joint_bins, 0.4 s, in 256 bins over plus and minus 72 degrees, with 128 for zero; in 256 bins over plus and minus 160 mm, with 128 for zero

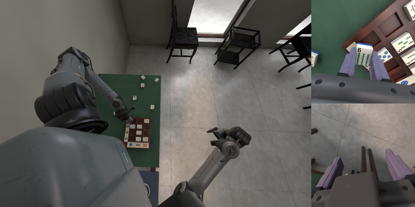R joints 21 -5 -14 84 1 -105 13, 535 -119 218, 0 0 -100, 0 -100 0, 94. L joints -1 74 -76 122 -18 -47 -74, 97 320 72, 1 0 -100, 12 -99 0, 31. Torso joints 621. Base. Head 59 69. Camera 189 48 928, 19 31 -93, 86 -51 0

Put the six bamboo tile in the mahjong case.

128 128 128 128 128 128 128 255 137 112 142 122 93 123 178 0 128 128 128 128 128 128
